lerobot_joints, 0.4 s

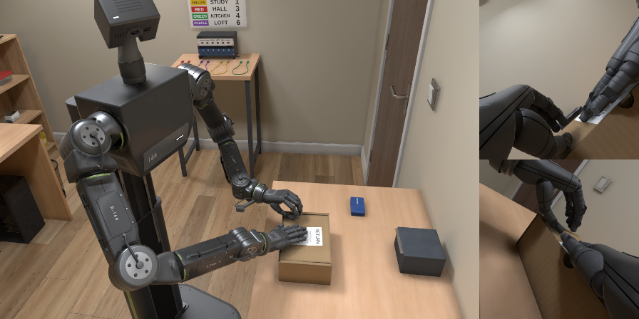R joints 41 26 -81 90 54 -20 -4, 437 76 38, 8 33 -94, 40 85 34, 26, tips 47 87 62, 21 122 80, -2 131 83, -16 124 79, -33 104 71. L joints -12 37 -39 114 -74 -46 99, 436 172 92, 74 0 -67, -67 -1 -74, 10, tips 14 -32 103, 18 -54 105, 3 -55 105, -10 -55 102, -23 -57 92. Torso joints 860. Base. Camera 805 -687 912, -46 71 -54, 86 51 -6
{"right_j1.pos": 41.2, "right_j2.pos": 25.5, "right_j3.pos": -81.4, "right_j4.pos": 89.7, "right_j5.pos": 53.5, "right_j6.pos": -20.5, "right_j7.pos": -4.2, "right_grip.pos": 33, "right_thumb_x.pos": 47.0, "right_thumb_y.pos": 87.2, "right_thumb_z.pos": 62.3, "right_index_x.pos": 21.2, "right_index_y.pos": 121.6, "right_index_z.pos": 80.2, "right_middle_x.pos": -2.2, "right_middle_y.pos": 130.5, "right_middle_z.pos": 83.0, "right_ring_x.pos": -15.6, "right_ring_y.pos": 123.7, "right_ring_z.pos": 79.3, "right_little_x.pos": -33.5, "right_little_y.pos": 104.0, "right_little_z.pos": 70.7, "left_j1.pos": -12.3, "left_j2.pos": 37.0, "left_j3.pos": -39.2, "left_j4.pos": 114.0, "left_j5.pos": -73.9, "left_j6.pos": -45.7, "left_j7.pos": 99.5, "left_grip.pos": 13, "left_thumb_x.pos": 14.1, "left_thumb_y.pos": -31.6, "left_thumb_z.pos": 102.8, "left_index_x.pos": 17.7, "left_index_y.pos": -54.5, "left_index_z.pos": 105.4, "left_middle_x.pos": 3.5, "left_middle_y.pos": -54.7, "left_middle_z.pos": 105.0, "left_ring_x.pos": -10.5, "left_ring_y.pos": -55.1, "left_ring_z.pos": 101.8, "left_little_x.pos": -23.1, "left_little_y.pos": -56.8, "left_little_z.pos": 91.8, "t1.pos": 860.2, "forward.pos": 0.0, "left.pos": 0.0, "turn_left.pos": 0.0}

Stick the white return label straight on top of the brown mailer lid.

{"right_j1.pos": 24.5, "right_j2.pos": 30.0, "right_j3.pos": -68.0, "right_j4.pos": 100.9, "right_j5.pos": 27.9, "right_j6.pos": -27.3, "right_j7.pos": 12.8, "right_grip.pos": 13, "right_thumb_x.pos": 47.6, "right_thumb_y.pos": 87.3, "right_thumb_z.pos": 62.2, "right_index_x.pos": 24.7, "right_index_y.pos": 122.9, "right_index_z.pos": 76.1, "right_middle_x.pos": 6.9, "right_middle_y.pos": 117.9, "right_middle_z.pos": 95.9, "right_ring_x.pos": -13.3, "right_ring_y.pos": 118.7, "right_ring_z.pos": 86.4, "right_little_x.pos": -33.5, "right_little_y.pos": 102.8, "right_little_z.pos": 71.9, "left_j1.pos": -11.9, "left_j2.pos": 36.7, "left_j3.pos": -39.3, "left_j4.pos": 113.3, "left_j5.pos": -73.6, "left_j6.pos": -45.5, "left_j7.pos": 99.1, "left_grip.pos": 41, "left_thumb_x.pos": 10.0, "left_thumb_y.pos": -8.2, "left_thumb_z.pos": 105.9, "left_index_x.pos": 17.7, "left_index_y.pos": -54.6, "left_index_z.pos": 105.5, "left_middle_x.pos": 3.5, "left_middle_y.pos": -54.0, "left_middle_z.pos": 104.3, "left_ring_x.pos": -10.5, "left_ring_y.pos": -55.1, "left_ring_z.pos": 101.7, "left_little_x.pos": -23.0, "left_little_y.pos": -56.8, "left_little_z.pos": 91.7, "t1.pos": 859.1, "forward.pos": -0.1, "left.pos": -0.2, "turn_left.pos": 0.0}
